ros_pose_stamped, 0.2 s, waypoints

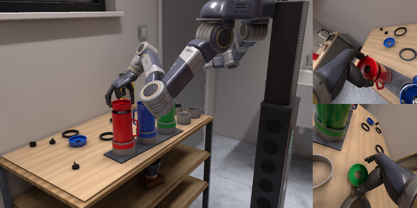R 551 -162 68, 0 0 -100, 43 90 0, 96, tips 15 -12 123, 23 104 125, 6 106 125, -10 40 66, -21 40 60. L 445 313 252, 0 0 -100, -61 -80 0, 79, tips 15 -1 124, 24 -95 125, 6 -95 125, -10 -42 56, -22 -42 51. Base. Camera -345 1141 615, 56 -77 -31, -81 -59 -1
right_pose: {position: {x: 0.5513, y: -0.1619, z: 0.0684}, orientation: {x: -0.221, y: -0.975, z: 0.000, w: 0.001}}
right_gripper: {position: 0.0960}
right_thumb: {thumb_x: 0.0148, thumb_y: -0.0121, thumb_z: 0.1229}
right_index: {index_x: 0.0234, index_y: 0.1041, index_z: 0.1249}
right_middle: {middle_x: 0.0064, middle_y: 0.1062, middle_z: 0.1255}
right_ring: {ring_x: -0.0099, ring_y: 0.0401, ring_z: 0.0663}
right_little: {little_x: -0.0214, little_y: 0.0395, little_z: 0.0597}
left_pose: {position: {x: 0.4446, y: 0.3128, z: 0.2516}, orientation: {x: 0.948, y: -0.319, z: 0.000, w: 0.002}}
left_gripper: {position: 0.0791}
left_thumb: {thumb_x: 0.0148, thumb_y: -0.0008, thumb_z: 0.1244}
left_index: {index_x: 0.0241, index_y: -0.0946, index_z: 0.1251}
left_middle: {middle_x: 0.0058, middle_y: -0.0952, middle_z: 0.1253}
left_ring: {ring_x: -0.0105, ring_y: -0.0422, ring_z: 0.0563}
left_little: {little_x: -0.0219, little_y: -0.0416, little_z: 0.0512}
base: {forward: 0.0000, left: 0.0000, turn_left: 0.000}

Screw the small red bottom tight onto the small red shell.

right_pose: {position: {x: 0.5515, y: -0.1611, z: 0.0689}, orientation: {x: -0.224, y: -0.975, z: -0.001, w: 0.000}}
right_thumb: {thumb_x: 0.0148, thumb_y: -0.0121, thumb_z: 0.1232}
right_index: {index_x: 0.0235, index_y: 0.1062, index_z: 0.1247}
right_middle: {middle_x: 0.0063, middle_y: 0.1064, middle_z: 0.1255}
right_ring: {ring_x: -0.0102, ring_y: 0.0401, ring_z: 0.0664}
right_little: {little_x: -0.0218, little_y: 0.0397, little_z: 0.0590}
left_pose: {position: {x: 0.4456, y: 0.3130, z: 0.2358}, orientation: {x: 0.946, y: -0.323, z: -0.003, w: -0.001}}
left_gripper: {position: 0.0641}
left_thumb: {thumb_x: 0.0181, thumb_y: -0.0501, thumb_z: 0.1152}
left_index: {index_x: 0.0216, index_y: -0.0664, index_z: 0.1241}
left_middle: {middle_x: 0.0061, middle_y: -0.0716, middle_z: 0.1225}
left_ring: {ring_x: -0.0098, ring_y: -0.0414, ring_z: 0.0573}
left_little: {little_x: -0.0207, little_y: -0.0398, little_z: 0.0527}
base: {forward: 0.0001, left: 0.0002, turn_left: 0.000}
